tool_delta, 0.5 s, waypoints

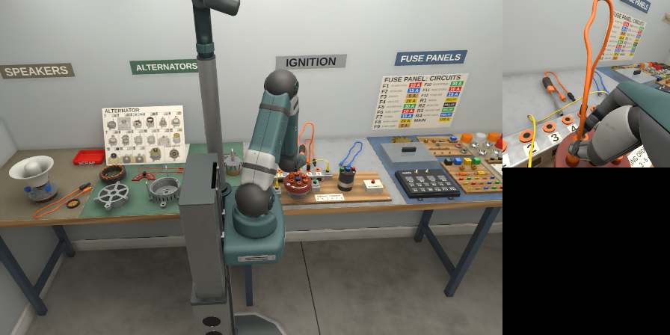R 165 893 1235, -20 86 48, 81 -13 57, 4, tips 15 31 125, 16 55 127, 7 43 74. Base. Camera 1895, -1 58 81, 100 2 0

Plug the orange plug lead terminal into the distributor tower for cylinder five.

R496495507500500500496t506546476i509460472m500500495 B500500500
